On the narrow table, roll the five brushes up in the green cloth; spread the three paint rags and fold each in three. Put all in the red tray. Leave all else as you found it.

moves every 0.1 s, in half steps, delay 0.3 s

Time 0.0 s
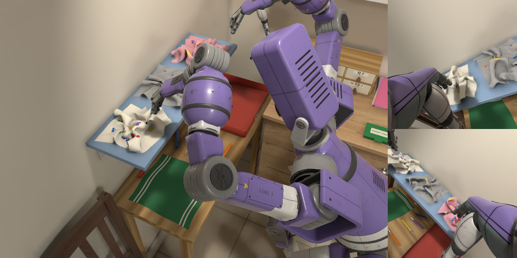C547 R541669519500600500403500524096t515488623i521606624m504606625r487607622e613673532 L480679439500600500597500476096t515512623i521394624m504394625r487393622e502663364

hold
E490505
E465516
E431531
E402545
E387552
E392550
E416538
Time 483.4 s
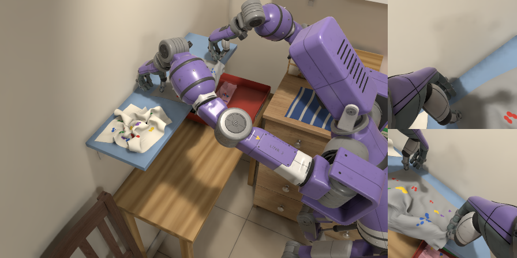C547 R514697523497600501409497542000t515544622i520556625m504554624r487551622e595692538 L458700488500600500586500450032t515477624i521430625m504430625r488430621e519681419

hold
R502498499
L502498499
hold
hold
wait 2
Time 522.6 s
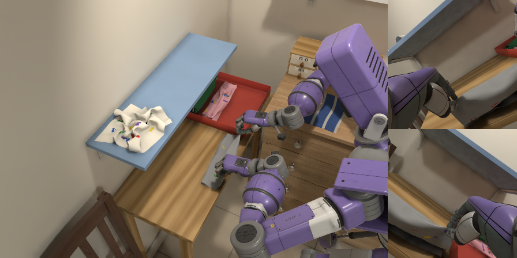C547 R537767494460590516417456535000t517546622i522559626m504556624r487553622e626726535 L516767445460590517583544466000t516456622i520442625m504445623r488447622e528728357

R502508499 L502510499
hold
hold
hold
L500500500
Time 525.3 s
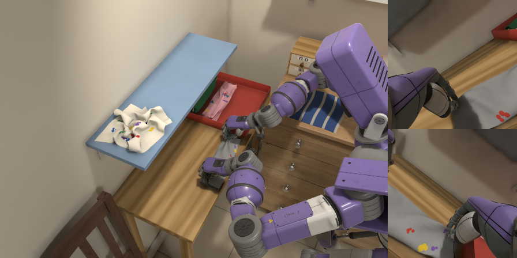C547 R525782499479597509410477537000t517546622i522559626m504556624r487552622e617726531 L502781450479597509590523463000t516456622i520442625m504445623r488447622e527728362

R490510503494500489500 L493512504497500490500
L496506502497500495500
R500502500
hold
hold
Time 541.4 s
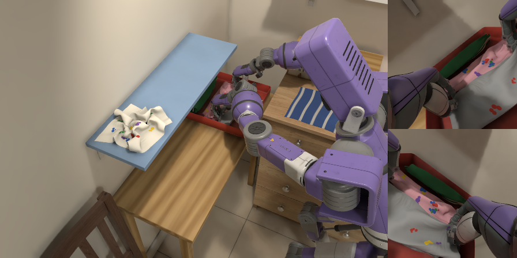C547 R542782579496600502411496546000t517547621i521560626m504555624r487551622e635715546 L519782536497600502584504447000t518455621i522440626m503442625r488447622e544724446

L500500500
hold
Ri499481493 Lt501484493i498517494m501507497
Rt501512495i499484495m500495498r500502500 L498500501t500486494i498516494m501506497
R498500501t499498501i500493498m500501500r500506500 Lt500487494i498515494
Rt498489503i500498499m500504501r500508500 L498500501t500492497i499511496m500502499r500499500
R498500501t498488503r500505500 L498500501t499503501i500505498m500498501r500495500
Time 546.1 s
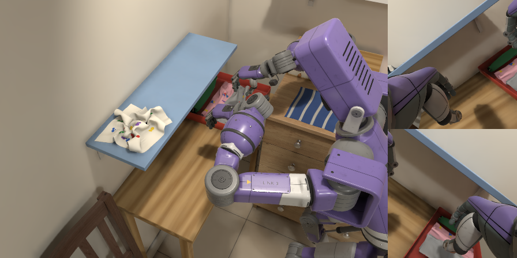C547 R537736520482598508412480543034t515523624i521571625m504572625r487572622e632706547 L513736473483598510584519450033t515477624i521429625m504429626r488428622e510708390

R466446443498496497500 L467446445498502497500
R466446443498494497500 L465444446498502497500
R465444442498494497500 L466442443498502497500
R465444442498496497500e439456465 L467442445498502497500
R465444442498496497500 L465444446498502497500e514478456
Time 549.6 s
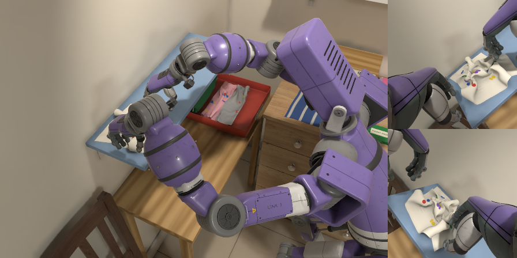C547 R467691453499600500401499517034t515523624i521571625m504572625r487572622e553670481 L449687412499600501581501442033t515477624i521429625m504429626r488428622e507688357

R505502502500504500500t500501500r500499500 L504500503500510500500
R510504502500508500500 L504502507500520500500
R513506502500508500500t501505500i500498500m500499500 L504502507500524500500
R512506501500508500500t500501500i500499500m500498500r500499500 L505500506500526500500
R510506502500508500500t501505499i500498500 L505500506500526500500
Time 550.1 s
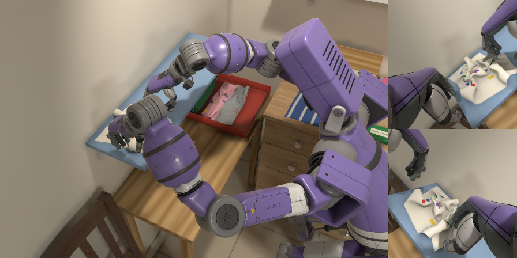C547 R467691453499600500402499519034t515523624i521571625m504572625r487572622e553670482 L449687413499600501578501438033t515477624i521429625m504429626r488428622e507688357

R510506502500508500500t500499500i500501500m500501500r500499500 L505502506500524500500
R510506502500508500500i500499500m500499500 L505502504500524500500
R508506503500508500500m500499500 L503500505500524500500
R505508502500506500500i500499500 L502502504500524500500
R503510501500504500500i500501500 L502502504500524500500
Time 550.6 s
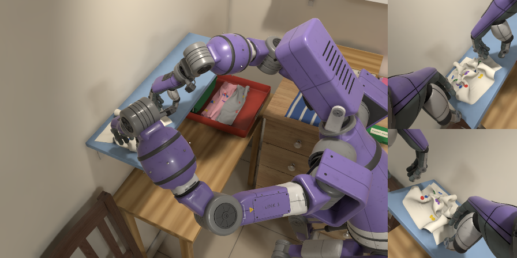C547 R470693453498600501404498527029t515526624i521570625m504571625r487570622e554670486 L450688415499600501561501421033t515477624i521429625m504429626r488428622e506689359

R500512500500504500500i500499500 L503502501500524500500
R503512501i500501500r500499500 L503502501500526500500
R503512501500502500500t500504500i500498500m500499500 L501504502500526500500
R501512502500504500500t500501500i500499500 L502504504500524500500
R501514502500504500500t500504500i500497500m500498500 L503502501499524498500
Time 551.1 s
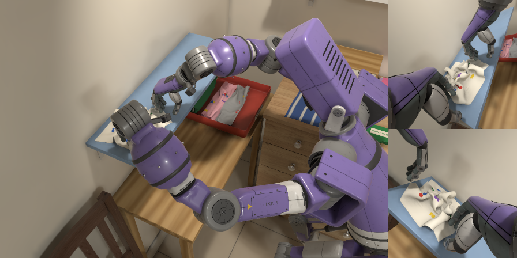C547 R471695454498600501405498532029t515525624i521569625m504569625r487570621e555670487 L451688415499600501541501409033t515477624i521429625m504429626r488428622e505688362

R502514499t500498500i500500501m500499500 L502502499500522500500
R500508500500502500500i500501500m500501500 L501500502500514500500
R500502500i500501500m500501500 L500500500
hold
hold
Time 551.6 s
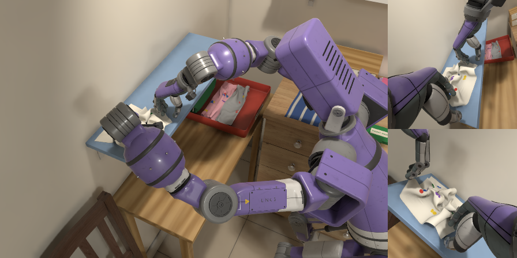C547 R472699454498600501406498534026t515527624i521568626m504568625r487569621e554672489 L451689416500600501520501402033t515477624i521429625m504429626r488428622e504687366

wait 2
R497506499
R495512498501500502500
R494514497
R496514497501500502500
R499512498
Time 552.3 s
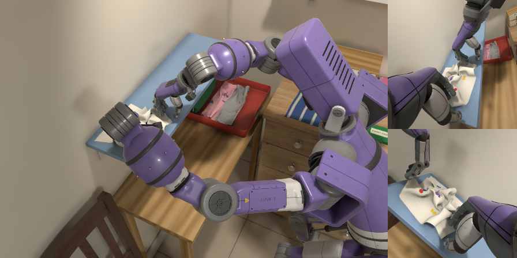C547 R472699454498600501406498535028t515525624i521568625m504568625r487569621e554672489 L451689416500600501519501402033t515477624i521429625m504429626r488428622e504687367

R500510500
R500508500
R500506500t500502500i500497500m500498500r500497500
R498506501t500505499i500497499r500494500
Rt501512497i500493498m500497499r500494500
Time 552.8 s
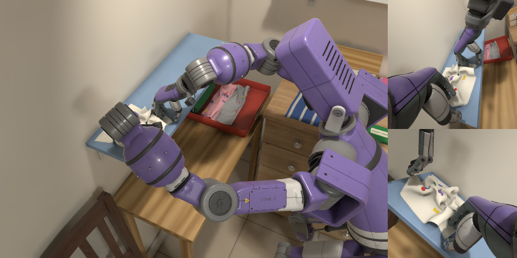C547 R471703453497600501406497535028t515525624i521568625m504568625r487569621e553674489 L451689416500600501519501402033t515477624i521429625m504429626r488428622e504687367

R496506500t502519495i500491497m500495498
R496504500
R498500501t501513496i500493498m500496499r500498500
R498500501i500494499m500496500r500498500
R496500502t500506498r500497500
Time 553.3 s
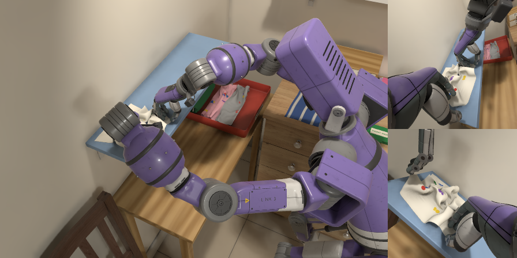C547 R470703453497600501406497535016t515533622i521563624m504566624r487563621e553674489 L452689416500600501519501402033t515477624i521429625m504429626r488428622e504687367

Rt500505499i499494499m500496500r500497500
R498500501t501505499r500497500
R498500501t501507498i499493498m500497500r500497500
R496500502i500492497m500497499r500497500
Rt502508497i500491497m500497499r500497500
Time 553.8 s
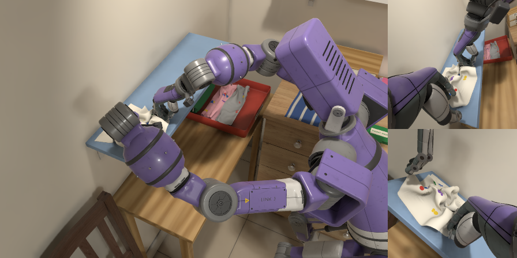C547 R469704454497600501406497535000t516547619i521556623m504559623r487560621e553674489 L451689416500600501519501402033t515477624i521429625m504429626r488428622e504687367

R497502499i500490497
R497502499t502508497m500498500r500498500
Rm500498500
Rt502509496i499490496r500498500
Rt502510496m500497499
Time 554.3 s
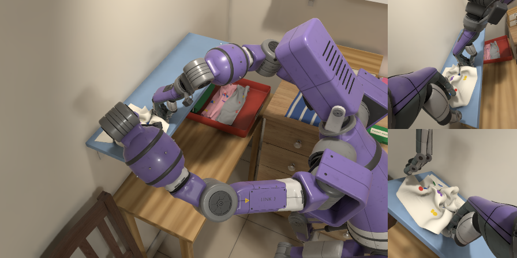C547 R469703454497600501406497535000t515548620i521555624m504555623r487555622e553674489 L451689416500600501519501402033t515477624i521429625m504429626r488428622e504687367

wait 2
R501494502i499489496r500499500
R504488503
R505484502
R507482501t503510496
R507482501m501497500e510484502
R505484502m501497499
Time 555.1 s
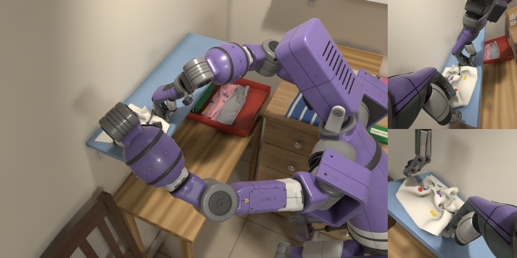C547 R469703454497600501406497534000t515548620i521555624m504553623r487552622e553674488 L451689416500600501519501402033t515477624i521429625m504429626r488428622e504687367

R503490501t500494504i501497501m500499502r500495500
Rm500498502
Rt500497503i500495500m500497501r500501500
Rt501506498i499493497m500497498r500503500
Rt501504499i499495498m500498499
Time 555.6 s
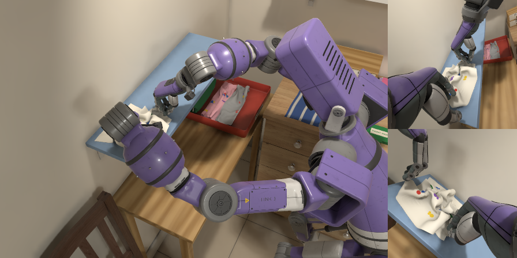C547 R471698454497600501406497535000t515547622i521555625m504553624r487550622e554671488 L451689416500600501519501402033t515477624i521429625m504429626r488428622e504687367

hold
hold
R498500501500504500500
R498500501500506500500t501502499i500497499m500500499r500501500
R498500501500506500500t501495500i500503500m500506500r500506500
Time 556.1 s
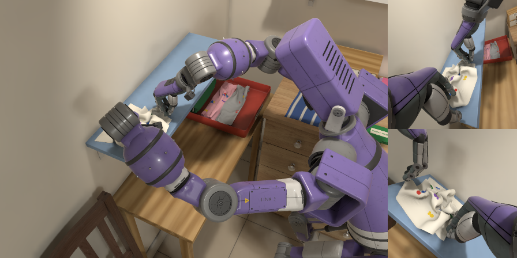C547 R471698454497600501406497535000t514543624i521553626m504551625r487551622e554671488 L451689416500600501519501402033t515477624i521429625m504429626r488428622e504687367

R498500501500508500500t501496500i500501500m500503500r500504500
R496500502500508500500t500491500i500506499m500507500r500508500
R496500502500508500500t500497500i500502500m500502500r500502500
R498504501500508500500t500493500i500507500m500507500r500506500
R497506499500508500500t500497500i500503500m500503500r500503500
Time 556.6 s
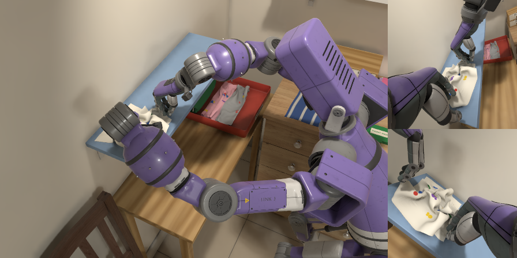C547 R470698455497600501408497540000t515540624i521554626m504555625r487555622e554671487 L451689416500600501519501402033t515477624i521429625m504429626r488428622e504687367

R496508500500508500500t500492500i500508500m500507500r500508500
R496508500500510500500t500497500i500503500m500502500r500502500
R496508502500510500500t500493500i500507500m500506500r500506500
R498508501500508500500t500492500i500507500m500508500r500507500
R498510501m500507500
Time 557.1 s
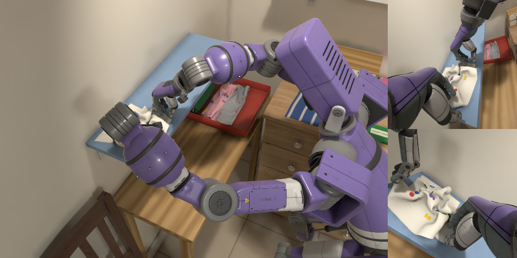C547 R469700455497600502412497547018t515530624i521563625m504563625r487564622e553671484 L451689416500600501519501402033t515477624i521429625m504429626r488428622e504687367

R499510498500502500500
R500510500t500499500
R500508500
R500508500
R500508500
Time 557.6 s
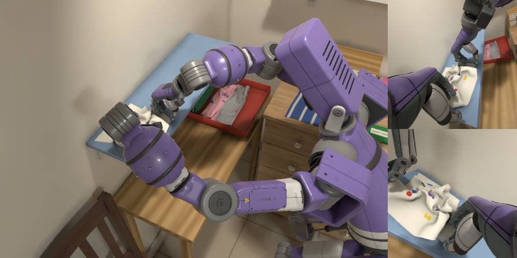C547 R469702455497600502415497552034t515522624i521571625m504571625r487571622e552672483 L451689416500600501519501402033t515477624i521429625m504429626r488428622e504687367

R500506500
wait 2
Rt500501500i500499500r500496500
Rt501508499i500495499m500498499r500494500
Rt501516497i500490498m500495499
Rt502522494i499488497m500494498
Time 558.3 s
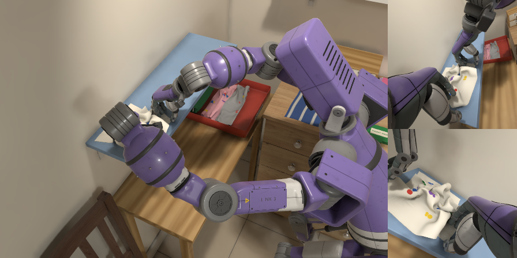C547 R469703455497600501415497552034t515523624i521571625m504571625r487571622e552673483 L452689416500600501519501402033t515477624i521429625m504429626r488428622e504687367

Rm500494499r500498500
Rt500504499i500497499r500496500
Rt499495503i500501501m500498501r500496500
Rt499494503i500502501m500500501r500498500
Rt499492503i500504502m500502501r500502500
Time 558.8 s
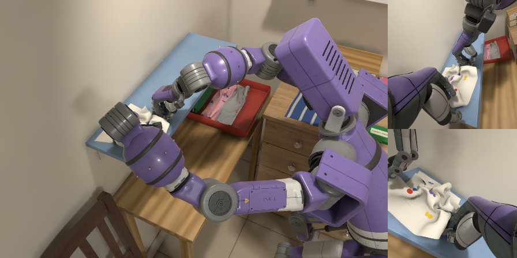C547 R468704455497600502415497552005t517542619i520558623m504565623r487565622e552673483 L451689416500600501519501402033t515477624i521429625m504429626r488428622e504687367

Rt499490503i501506502m500502502r500504500
Rt499491503
Rt500495502i500503501m500502501r500498500
Rt500506499i500496499m500499500r500495500
Rt501514495i499490497m500496498r500495500
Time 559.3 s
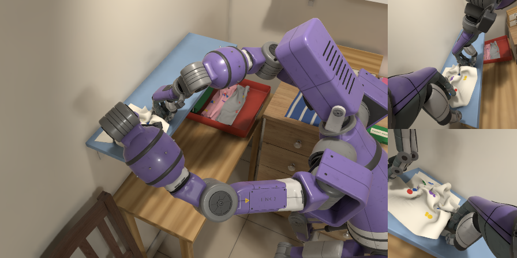C547 R469703455497600502415497552015t515534623i521563625m504565625r487565622e552673483 L452689416500600501519501402033t515477624i521429625m504429626r488428622e504687367

Rt502517494i500489497m500495498r500497500
Rt501509497i500494499m500497499r500498500
Rt500503500i500498500
Rt501509497i499494498m500497500r500499500
Rt501510496i499493498r500498500
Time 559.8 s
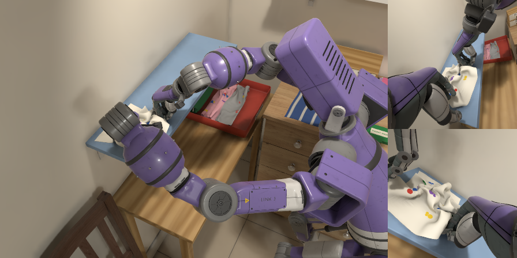C547 R469704455497600502415497552001t516543621i521557623m504561623r487560622e552673483 L451689416500600501519501402033t515477624i521429625m504429626r488428622e504687367

Rt501512495i500492497m500497499
Ri500491497m500497499r500498500
Rt501512495
Ri499490497r500498500
Rt501512495
Rt502513495m500499501
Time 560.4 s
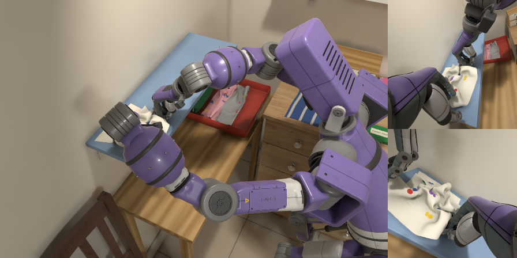C547 R469703455497600502415497552000t516544621i521557624m504557623r487557622e552673483 L451689416500600501519501402033t515477624i521429625m504429626r488428622e504687367

Ri500490496m500499500
Rt502514494i500489496m500498500r500499500
Rr500498500
hold
Ri499488496m500499500
hold
Rt502514494
Rt502515494m500499500
hold
R501500502500498500500i500487495r500499500
R504494503t502515493m500499499
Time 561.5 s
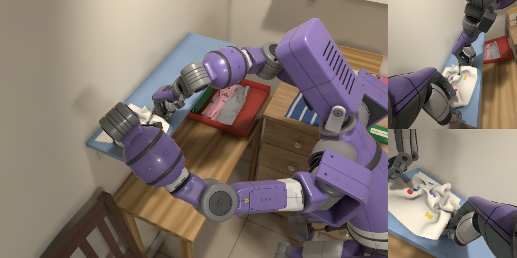C547 R469703455497600502414497552000t515545622i520557625m504554623r487553622e552673483 L451689415500600501519501402033t515477624i521429625m504429626r488428622e504687367

R505486502500496500500m500498499
R505482502500496500500t502515493
R505482502500496500500
R505484502500496500500
R504488500500496500500
hold
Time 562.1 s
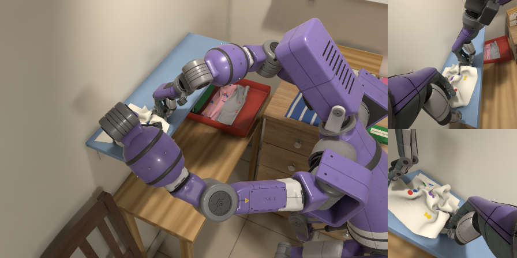C547 R470701455497600502413496549000t516546622i521557625m504552623r487552622e553672485 L451689416500600501519501402033t515477624i521429625m504429626r488428622e504687367

R500498500
hold
hold
hold
R511494512
R520486526500498500500
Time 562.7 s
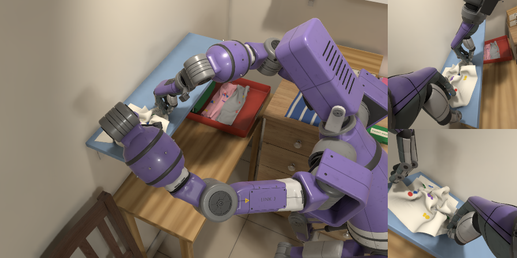C547 R470698455497600502412496547000t516546622i521557625m504552623r487552622e554671485 L451689416500600501519501402033t515477624i521429625m504429626r488428622e504687367

R525482534e519484540
R524486533
R524486533500498500500
R523488531
R524490533
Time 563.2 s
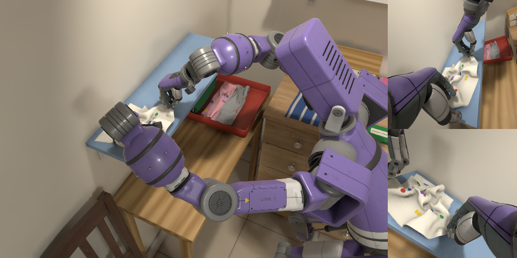C547 R475695461496600502412496546000t516546622i521557625m504552623r487552622e556669491 L451689416500600501519501402033t515477624i521429625m504429626r488428622e504687367

R525494534
R525494534
R525494534
R527496533e524492533
R528496535
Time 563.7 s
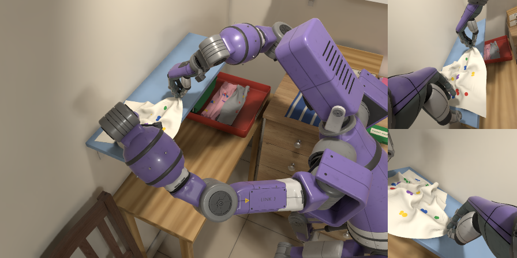C547 R481693470496600502411496546000t516546622i521557625m504552623r487552622e561668502 L451689416500600501519501402033t515477624i521429625m504429626r488428622e504687367

R526496536
R524498533
R515498519
hold
hold
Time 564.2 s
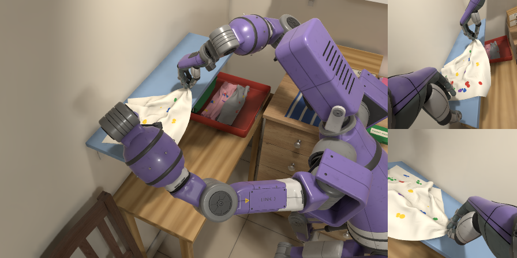C547 R489692479496600501411496546000t516546622i521557625m504552623r487552622e568667512 L451689416500600501519501402033t515477624i521429625m504429626r488428622e504687367

hold
hold
hold
hold
hold
R508500494 L497500506500488500500
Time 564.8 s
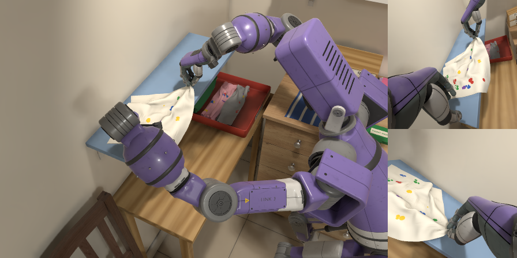C547 R490691481497600501411496546000t516546622i521557625m504552623r487552622e570668514 L451689416500600501519501402033t515477624i521429625m504429626r488428622e504687367

R517498489501500502500 L493502513500474500500
R520496487 L494502514500468500500
R520496487501500502500 L492502515500468500500i500501500
R520498487501500502500 L492502515500470500500
R520498487 L492502515500470500500
R520496487501500502500 L492502515500470500500
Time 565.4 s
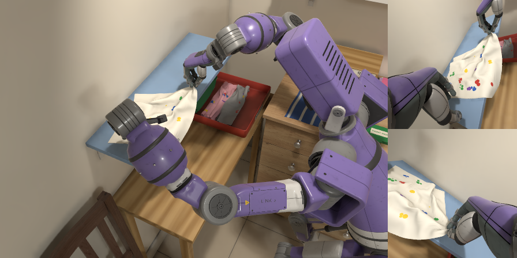C547 R493691479496600502411495546000t516546622i521557625m504552623r487552622e571667515 L450689418500600501537501407033t515477624i521429625m504429626r488428622e504688365

R520496487 L490502516501470502500t500499500m500501500r500501500
R521498484501500502500 L490504519501470502500
R521500484502500504500 L491504521500472500500
R520500487e510488502 L491506521500472500500
R520498487501500502500 L491508521500472500500
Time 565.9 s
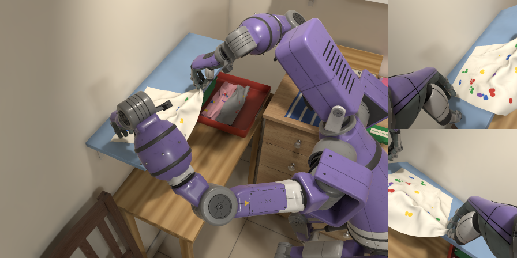C547 R499690475494600503411493545000t516546622i521557625m504552623r487552622e573666516 L448690423499600501563501422032t515477624i521430625m504430626r488429622e504689365

R521498484501500502500 L489510522500472500500
R521500484502500504500 L489510522500472500500
R521500484 L489508522500472500500
R519498485501500502500 L489508522500474500500
R511500492 L493506513500484500500
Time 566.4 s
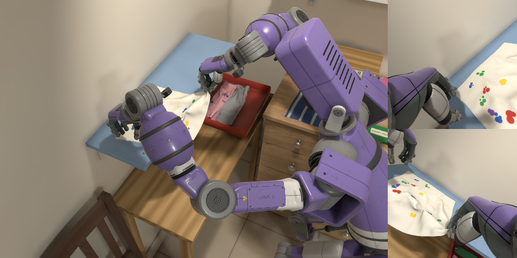C547 R505690471491599504411490545000t516546622i521557625m504552623r487552622e575663517 L445692428499600501581501442032t515476624i521430625m504430626r488429622e503689369

R505500497
hold
hold
hold
hold
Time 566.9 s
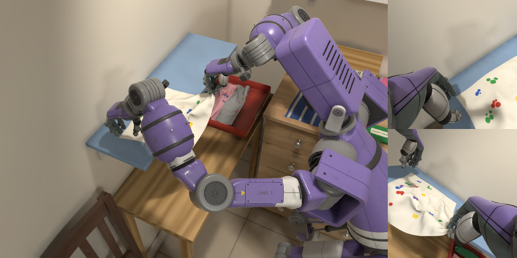C547 R508690469489599505412488545000t516546622i521557625m504552623r487552622e576662517 L443693432500600501589501455032t515476624i521430625m504430626r488429622e502688373

hold
R487504505 L492508511e499496507
R474510511499500498500 L487518523e499498512
R470514516497500495500 L487520527e495500521
R472512515 L486520525
R473510514498500496500 L489518522
R473510514498500496500 L492516515500500500500
R475512513 L494516510
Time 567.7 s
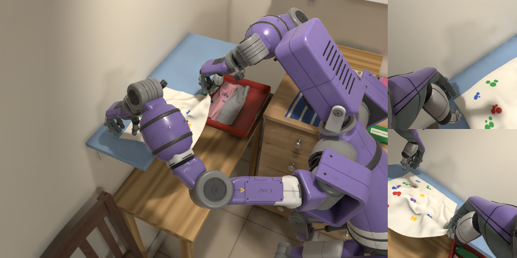C547 R504691470491599505411490545000t516546622i521557625m504552623r487552622e574664516 L441696435500600500589501455032t515476624i521430625m504430626r488429622e502688375

R479512511499500498500 L497516506
R480512508498500496500 L500512504
R480510508 L501510502
R478510509499500498500 L501512502
R481510510499500498500e495502496 L499512503
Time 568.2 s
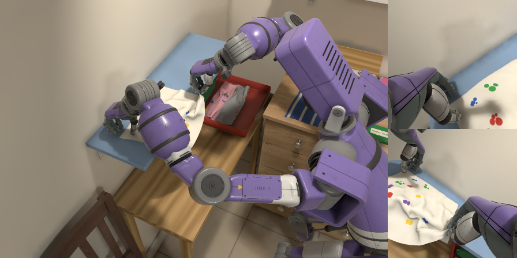C547 R497695474494600503411494546000t516546622i521557625m504552623r487552622e571667516 L439701440500600500589500455032t515476624i521430625m504430626r488429622e501690378

R489508506
hold
Lt501499500
hold
hold
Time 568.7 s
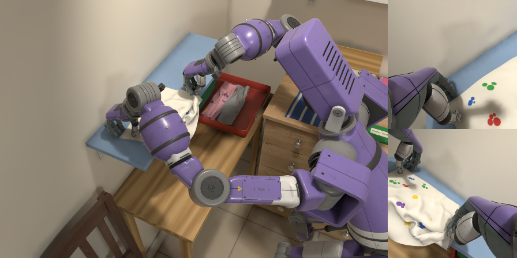C547 R492697476497600502411496546000t516546622i521557625m504552623r487552622e569669515 L439703440500600500589501455032t514477624i521430625m504430626r488429622e501692378

hold
hold
Lt502499500
Lt501498500i500501500m500502500r500502500
L500504500t501496500i500502500r500506500
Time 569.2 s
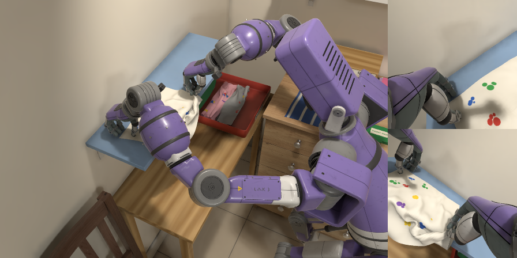C547 R492697476496600502411496545000t516546622i521557625m504552623r487552622e569669515 L439703440500600500589500455032t514477624i521430625m504430626r488429622e501692378

L502504499t501499500i500501500r500503500
L504504498t500498500i500502500r500503500
L504504498t501492498i500504499m500503499r500504500
L504504498t500498500i500503500m500504500r500503500
L504504498i500501500m500501500r500503500
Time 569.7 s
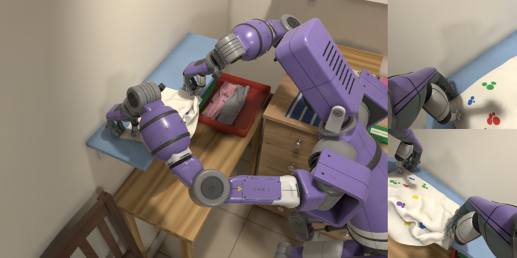C547 R492697476496600502411496545000t516546622i521557625m504552623r487552622e569669515 L439703440500600500589500455029t515475624i521431625m504432626r488433622e501692377

Lt501493498i500504499m500502499
L503504496t502484495i500510497m500505498r500502500
Lt502480494i500511497m500506498
L504500498
L504500500i499505498m500504499r500502500
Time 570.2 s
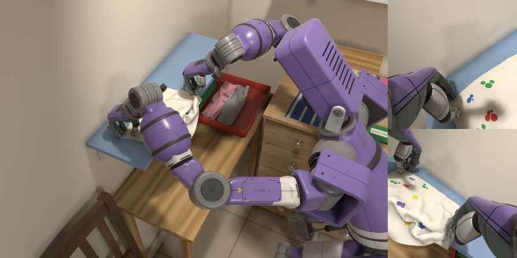C547 R492697476496600502411496545000t516546622i521557625m504552623r487552622e569669515 L440703440500600500589501455020t515469623i521435625m504435625r488438622e501692376

L504500498t501492497i499507498r500503500
L504500498m500504500r500503500
L504500498t501492497i500509498r500503500
L504500498t501491496m500504499
Lt501490496i500510497r500502500
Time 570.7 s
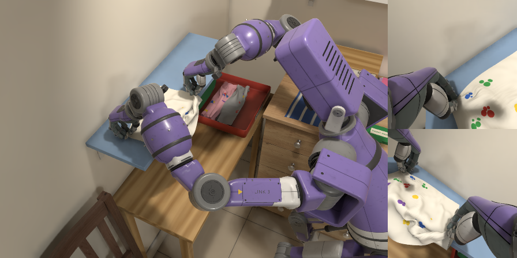C547 R492697476496600502411496545000t516546622i521557625m504552623r487552622e569669515 L441703439500600500589501455000t516456620i521441623m504441623r488440622e501693375

L500502500t501489496m500504499r500502500
hold
Lt501488496i499510497r500502500
Lt501488495i499511496m501504498
Li499512496m501504499
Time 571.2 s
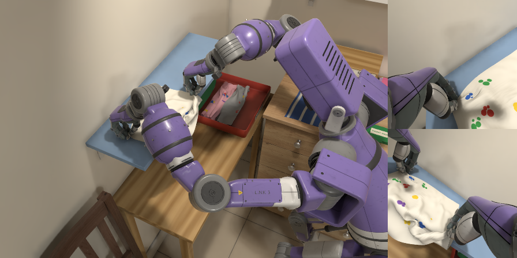C547 R492697476496600502411496545000t516546622i521557625m504552623r487552622e569669515 L442703439500600500589501455000t517456621i521442624m504443624r488444622e501693375

Lt501487495r500501500
hold
Lm500505498r500501500
Lt501486494i499513495r500501500
Lr500501500
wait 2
R481506508499500498500 Li500514495
R465514516498500496500
R464516517497500495500
